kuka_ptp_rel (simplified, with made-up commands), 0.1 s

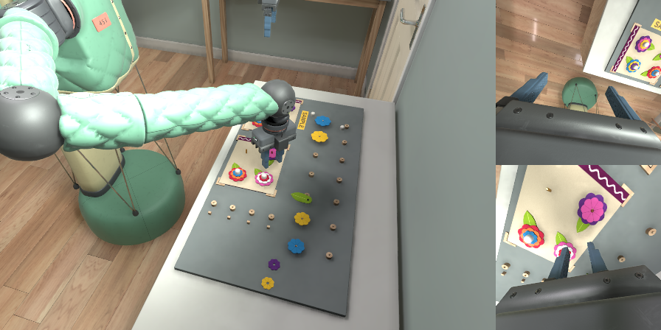R joints 104 55 -115 105 -86 75 -85, 767 -337 60, 0 1 -100, 74 67 1, 34. L joints 94 49 -84 118 -84 96 -110, 668 177 208, 0 0 -100, 0 -100 0, 110. Torso joints 580. Camera 839 -1006 739, -14 68 -72, 98 21 0

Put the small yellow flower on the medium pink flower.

R: PTP_REL {A1 0.44, A2 1.11, A3 -0.62, A4 -1.09, A5 -0.06, A6 0.19, A7 -2.60}
